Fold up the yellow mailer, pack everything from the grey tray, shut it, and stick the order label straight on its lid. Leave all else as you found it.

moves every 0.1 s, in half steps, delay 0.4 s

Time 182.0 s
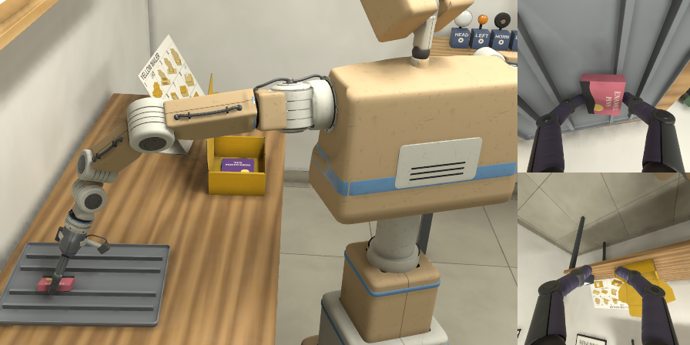C530 R617715694447577537443500418036t500474646i500526647e708656667 L392760566463591481506483402053t500535646i500466646e453656563

L504494495
L504474495500500500500
L504450498507502500500
L513426502522504501500
Re499498502 L529418511532508501500e539466390
L562436534524518501500
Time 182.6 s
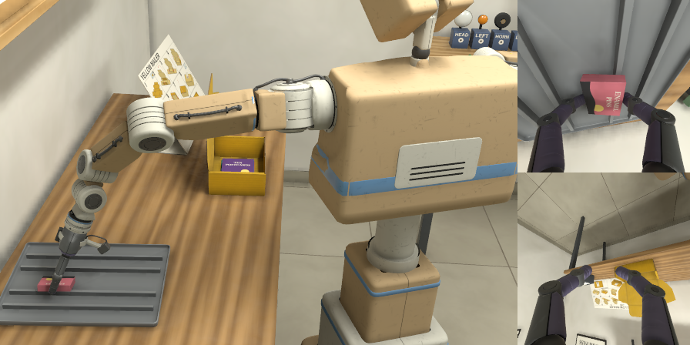C530 R617715694447577537443500418036t500474646i500526647e708656667 L392760565464591481506482402050t500534646i500467646e453656562

L592464561510528500500
L607482577503532500500
L617486581501536498500
L621486579501536498500e503500492
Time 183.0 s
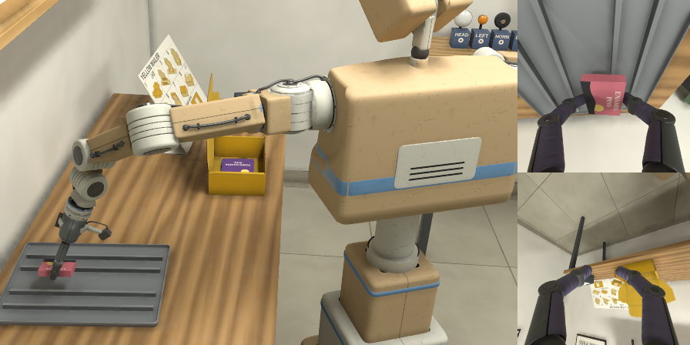C530 R617715693447577537443500418036t500474646i500526647e708656666 L395747567463593494503495400050t500534646i500467646e458650544

L617486577501534496500e494506508
L615486577500534493500e485504527
L615488577499534492500e475510544
L616488578497536488500
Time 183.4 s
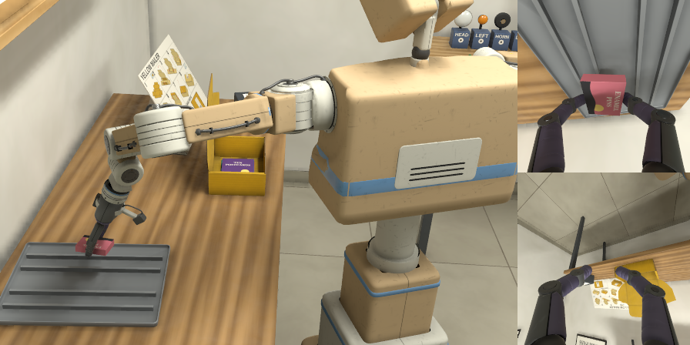C530 R617715694447577537443500418036t500474646i500526647e708656667 L416742582463592507481499402050t500534646i500467646e462646536

L615486580496536485500
L616486578490534483500
L616488578487534480500
L615486580485534484500e479514656
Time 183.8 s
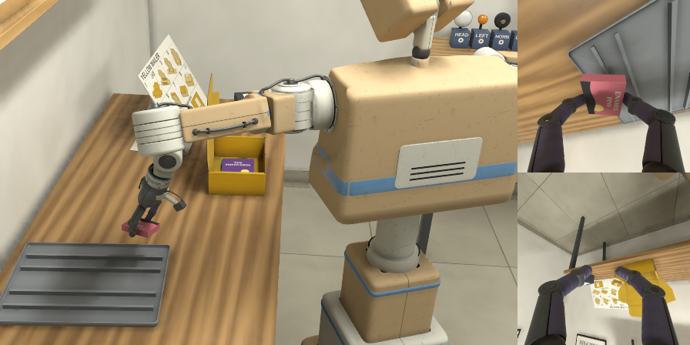C530 R617715693447577537443500418036t500474646i500526647e708656667 L441739599468594515457500410050t500534646i500467646e460648540

L616486578483534490500e497498679
L617486581487536498500e521474694
Re500502500 L615486583494538505500e549452693
L598488593510538510500e564456659
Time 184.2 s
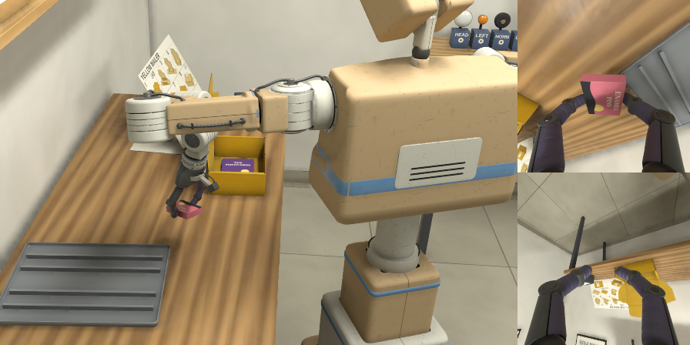C530 R617715694447577537443500418036t500474646i500526647e708656667 L469737618486598515433502426050t500534646i500467646e451652570

L573492606524538511500
L539496619525540506500
L509502629522540501500
L489504636517540500500e502518504
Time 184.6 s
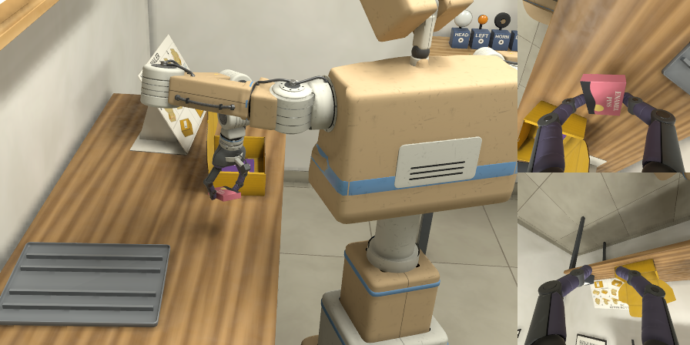C530 R617716694447577537443500418036t500474646i500526647e708656667 L493734636488599512415496447050t500534646i500467646e461644610

L480504635513538500500e506514512
L480506632510534500500e518512526
L482508626507530500500
L484512613506520499500
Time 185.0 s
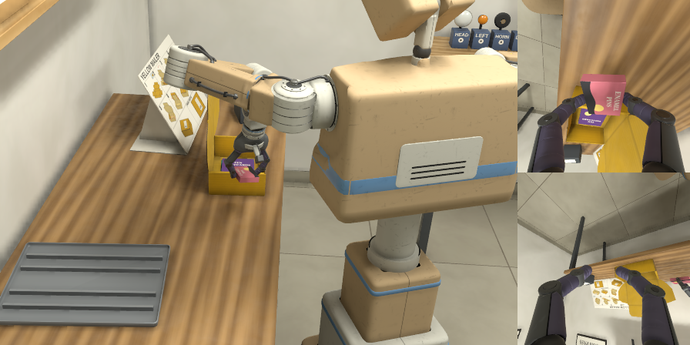C530 R617715694447577537443500418036t500474646i500526647e708656666 L500735663491595531404499473050t500534646i500467646e466646618

L483516600506510499500
L485516578
L487514558
L493508530
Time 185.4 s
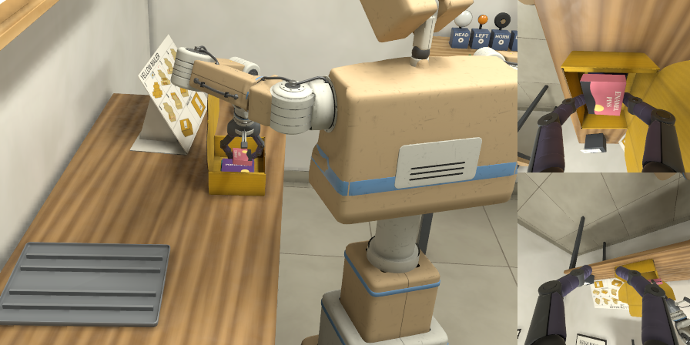C530 R617715694447577537443500418036t500474646i500526647e708656667 L498736689498593536400500495050t500534646i500467646e470648623

L494502508
hold
hold
hold
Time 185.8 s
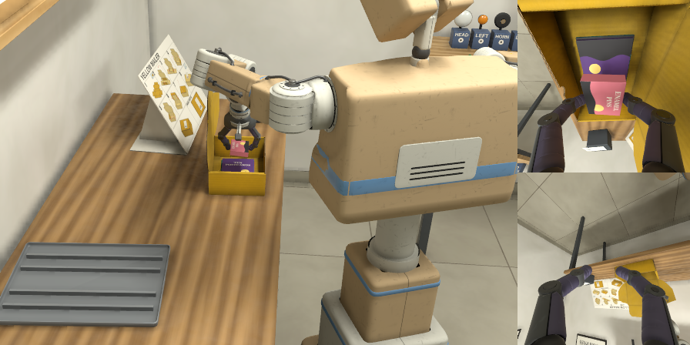C530 R617715694447577537443500418036t500474646i500526647e708656667 L496740707500593537400500500050t500534646i500467646e481652633

hold
L498498496
L498498493
L498498493
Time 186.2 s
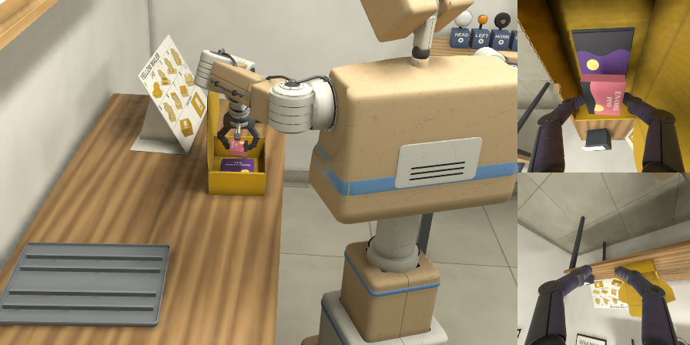C530 R617715694447577537443500418036t500474646i500526647e708656667 L495741709500593538400500499050t500534646i500467646e482653633

hold
hold
L500526497
L500554497
L500562497
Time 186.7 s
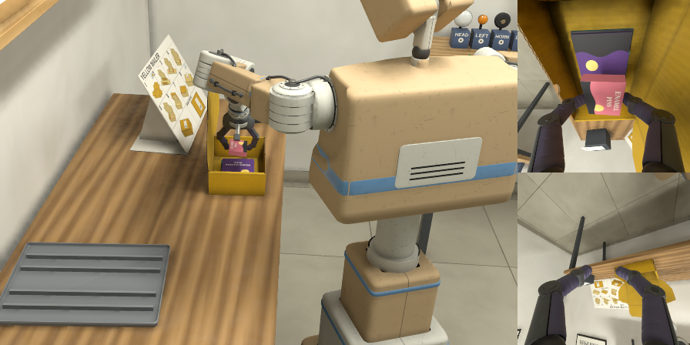C530 R617715694447577537443500418036t500474646i500526647e708656667 L495741708500593538400500499050t500534646i500467646e481653633

L500554497500500500500
L501542496
L499530494
L501514496
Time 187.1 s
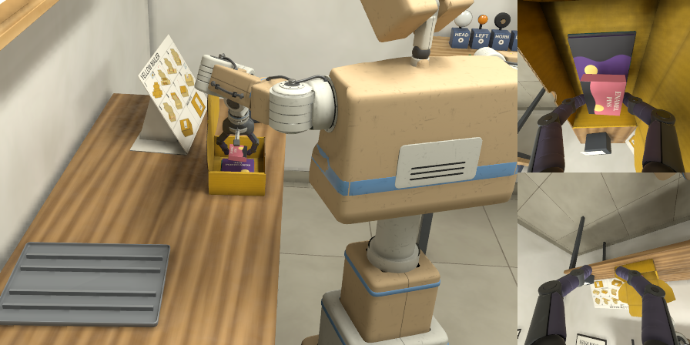C530 R617716694447577537443500418036t500474646i500526647e708656667 L494749708500593538400500499050t500534646i500467646e484659634

L500502497
hold
hold
L500498497
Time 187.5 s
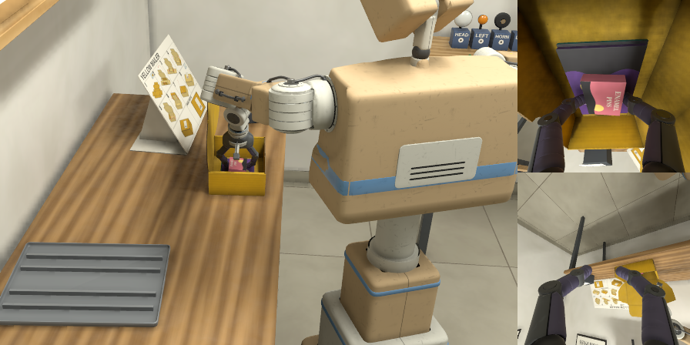C530 R617715694447577537443500418036t500474646i500526647e708656667 L494757708500593537400500499050t500534646i500467646e486664634

hold
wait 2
Lt500493499i500510498
Lt500499500i500502500
Lt500502500i500498500
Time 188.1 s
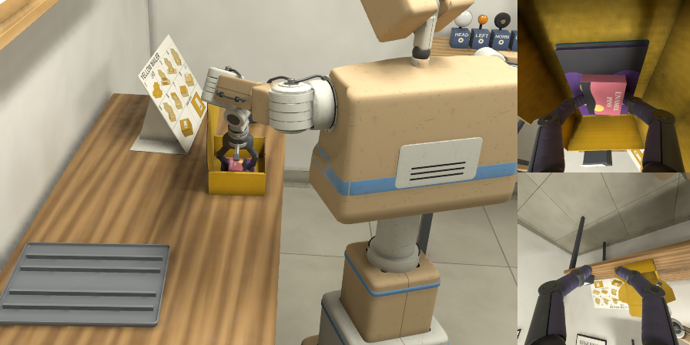C530 R617715694447577537443500418036t500474646i500526647e708656667 L495757708500593538400500499050t500534646i500468646e486664634

Lt500504500i500496500
Lt500507500i500492500
Lt500507500i500491500
Lt500507500i500491501
Li500493501
L500488497t500500499
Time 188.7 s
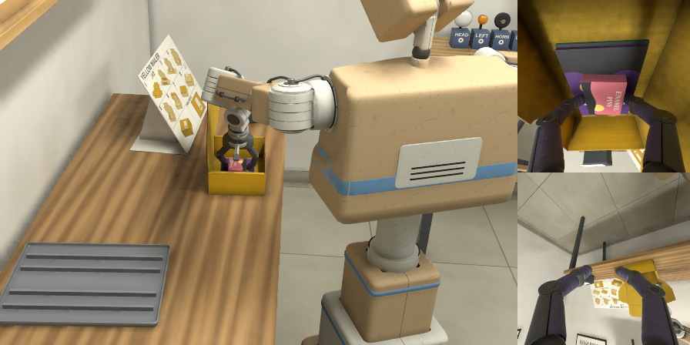C530 R617715694447577537443500418036t500474646i500526647e708656667 L495757708500593538400500499055t500537646i500466646e486664634

L501468496t500498500i500495500
L501442496i500500499
L500418493i500503500
L501412481t500499500
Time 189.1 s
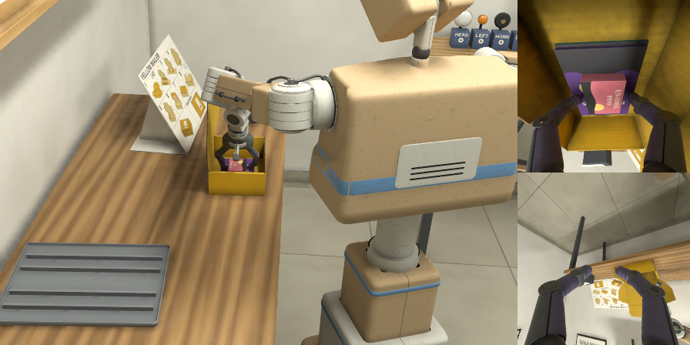C530 R617715694447577537443500418036t500474646i500526647e708656667 L494757708500593538400500499069t500544646i500458647e486664634

L507428450
L512452430i500501500
L511472431
L510486440498498499500e475488474
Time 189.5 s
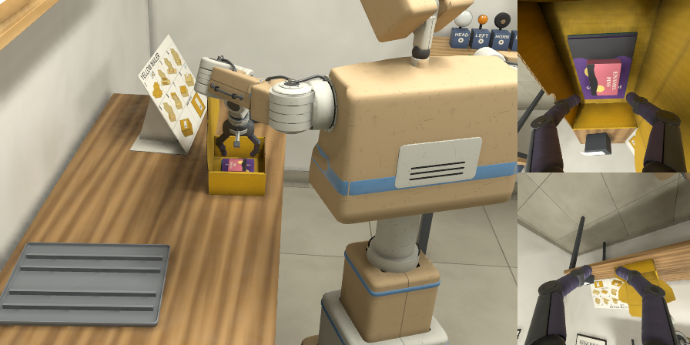C530 R617715694447577537443500418036t500474646i500526647e708656666 L495743707500592538400500499068t500542646i500457647e482657633

L508492442498494499500e479488477
L508490432498488499500
L510490413498482499500
L512486400500478500500
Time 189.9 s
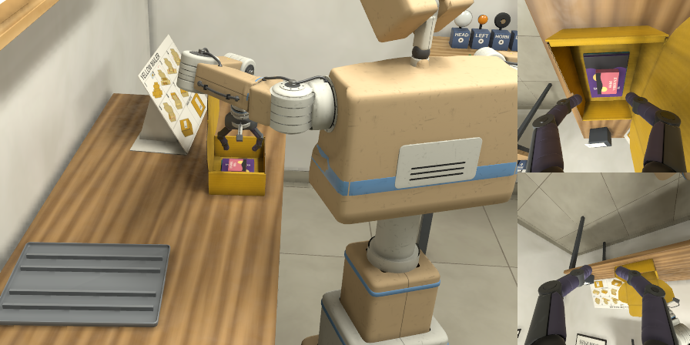C530 R617715693447577537443500418036t500474646i500526647e709656666 L497735695499592538400500499066t500542646i500459647e472650625

L513488395499478502500
L511488404497480500500
L509490424498484499500e494486491
L506494445498488499500e499482502
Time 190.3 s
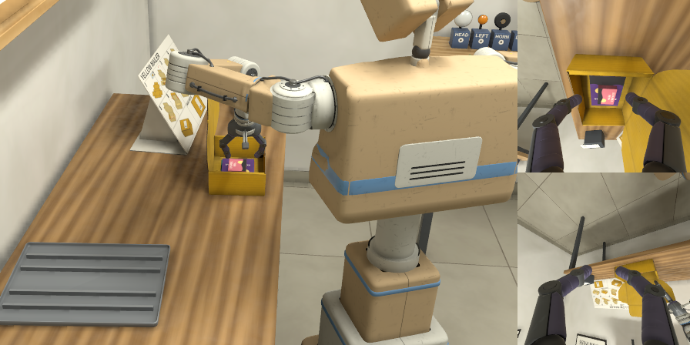C530 R617715694447577537443500418036t500474646i500526647e708656666 L499733678496592538401500488066t500542646i500459647e466648618

L503496472e502486507
Le502494504
hold
hold
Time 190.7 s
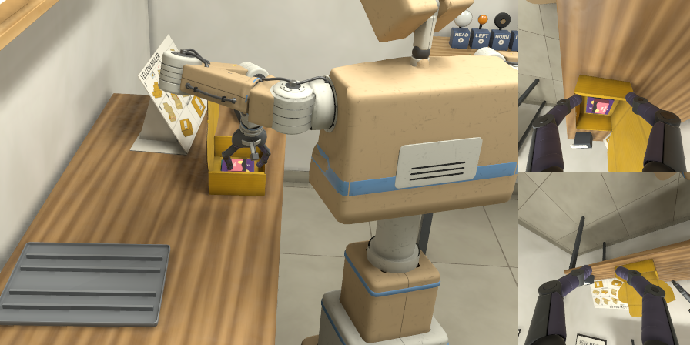C530 R617715694447577537443500418036t500474646i500526647e708656667 L501731660491592538403500475066t500542646i500459647e463647613

hold
hold
L502498497
hold
hold
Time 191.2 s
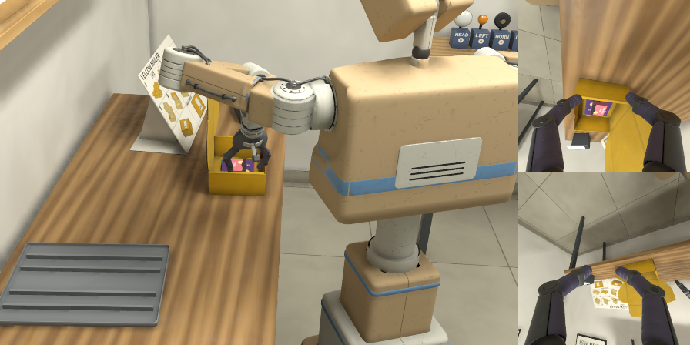C530 R617715694447577537443500418036t500474646i500526647e708656667 L501731658490593536403500474066t500542646i500459647e463645613

L501496498
B501498503
B503494509
B505489517
B508483525
B511478533
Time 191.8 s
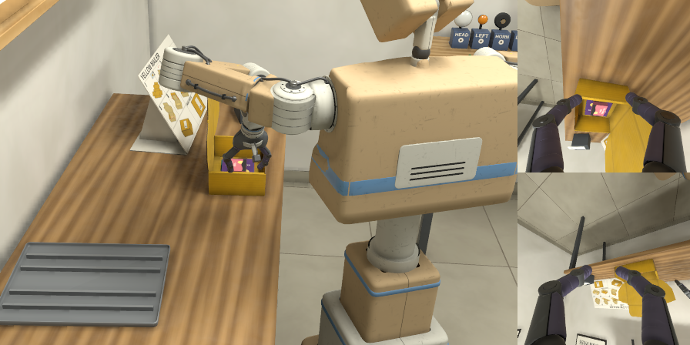C530 R617715694447577537443500418036t500474646i500526647e708656667 L501731658490593536404500474066t500542646i500459647e463645614

B513474539
B515469547
B517465553
B520461559
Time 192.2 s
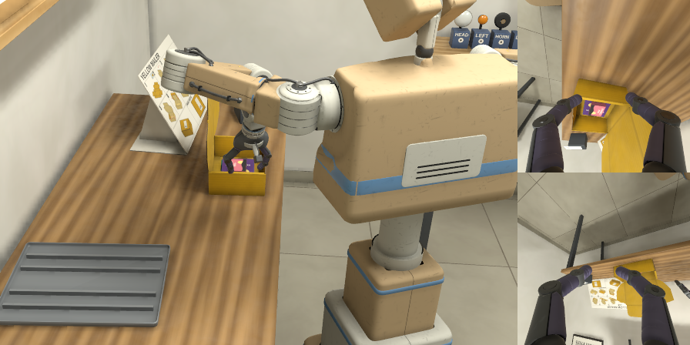C530 R615715699445577534448500415036t500474646i500526647e708656680 L502731657488593536405500468066t500542646i500459647e467645609

B522458565
B524455568
B525452572
B527449578
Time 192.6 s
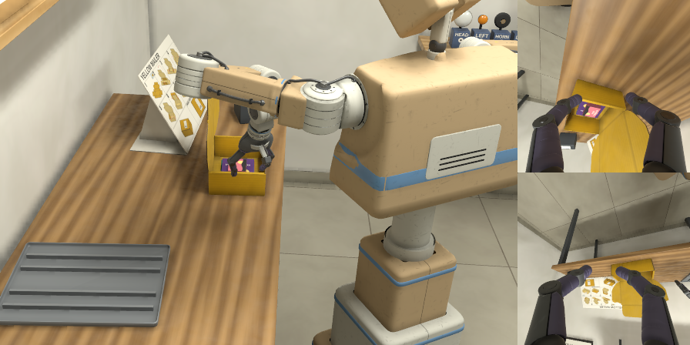C530 R611715710442577527459500409036t500474646i500526647e706656700 L503731654484593534410500457066t500542646i500459647e474645603

B529447581
B529447582
B529446584
B530445585
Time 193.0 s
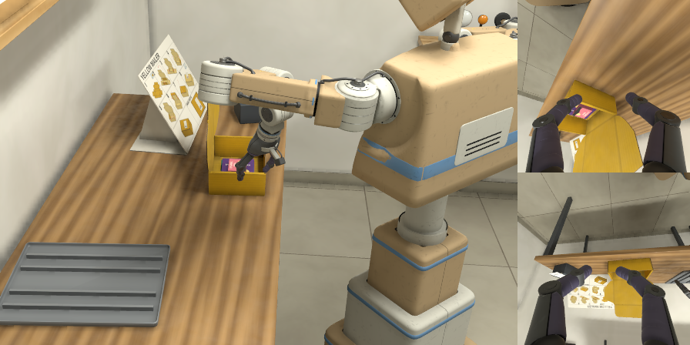C530 R601715727437577514478500402036t500474646i500526647e696656736 L507731650477593530421500439066t500542646i500459647e489645595

B530446583
B529446582
B529446582
B528448580
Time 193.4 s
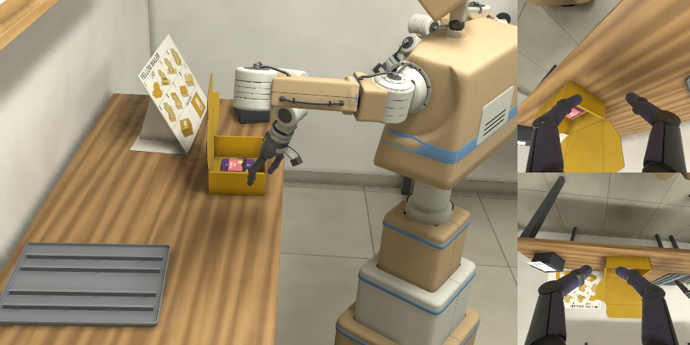C530 R584715744436577498503500400036t500474646i500526647e674656776 L512731646471593523438500421066t500542646i500459647e508645588

B526451576
B525453573
B524456568
B522459563
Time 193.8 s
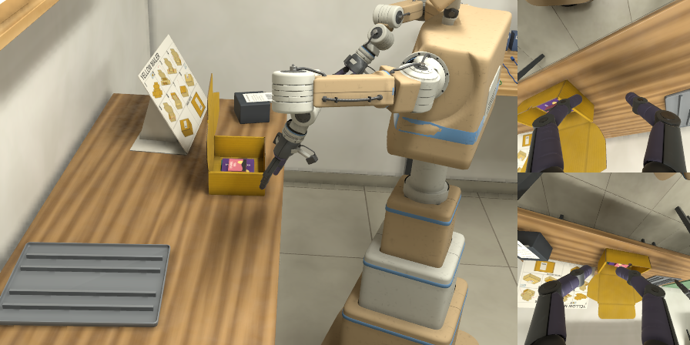C530 R562715758439577480530500405036t500474646i500526647e634656817 L519731644465593514462500407066t500542646i500459647e534645587

B519463556
B517466550
B514470544
B511476536
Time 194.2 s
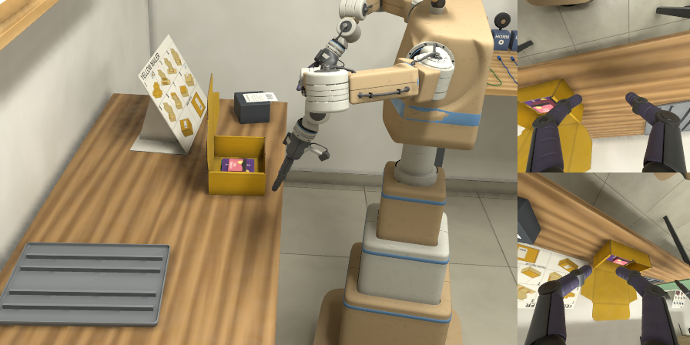C530 R544715763444577469548500412036t500474646i500526647e609656832 L524731643463593508480500402066t500542646i500459647e547645589

B510481530
B507486522
B504491514
B502496506
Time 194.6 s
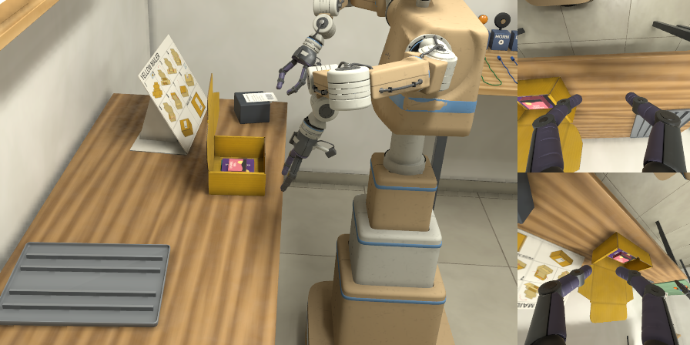C530 R529716765449577461561500420036t500474646i500526647e583656843 L528731644462593502496500400066t500542646i500459647e559645594

hold
hold
hold
hold
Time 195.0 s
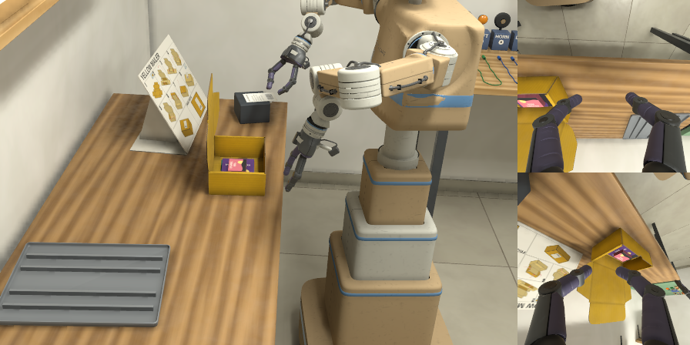C530 R523716765452577457566500425036t500474646i500526647e571656847 L530731643462593499503500400066t500542646i500459647e564645596

R487494498499496502500 L482490507502514504500t500495500i500505500
R472492494499492502500 L462480511507528508500t500488500i500512500
R460490490499488502500 L444472516509542512500t500488500i500512500
R450486488496486502500 L430466518509552514500t500493500i500508500
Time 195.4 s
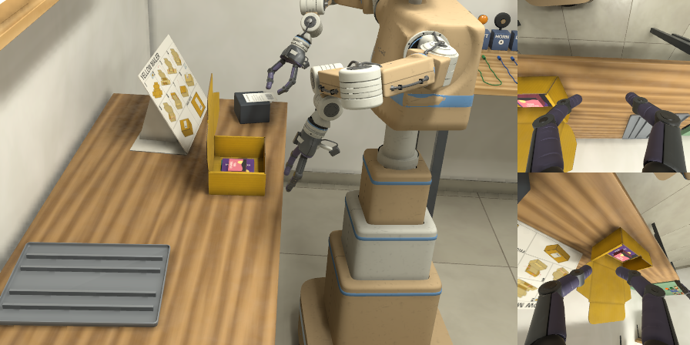C530 R523715765452577457566500425036t500474646i500526647e570656847 L530731643462593499503500400066t500542646i500459647e564645596

R440484488496484502500 L424462519511556516500t500492498i500513497
R436484490498484503500 L421460519513556517500t500497500i500504500
R434484488496482505500 L420460521513556520500t500490498i500514496
R435482487496482505500 L420460521513556520500t500501501i500499501e485494514
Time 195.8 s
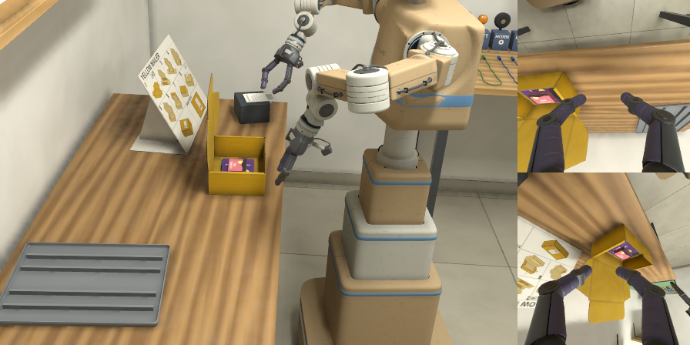C530 R517715764454576454570500429036t500474646i500526647e569656846 L522727646459591510484504401048t500532646i500467647e568645592

R435484487496484502500 L422462522513556517500i500497501e467492528
R437484488496484502500 L422462522513556517500t500504501i500494502
R440486490498484503500 L422464522513556517500
R449486492498488503500 L427464521511552516500
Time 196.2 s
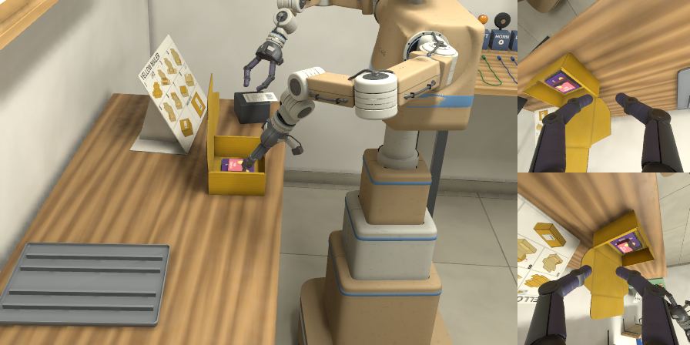C530 R503712761459574447579499438036t500474646i500526647e564656842 L505720651458584534445507416032t500525645i500477646e571647589

R463488493498490503500 L441470519508542513500
R474490495498492503500 L455474514506530512500
R487494498 L477482508504516508500
hold
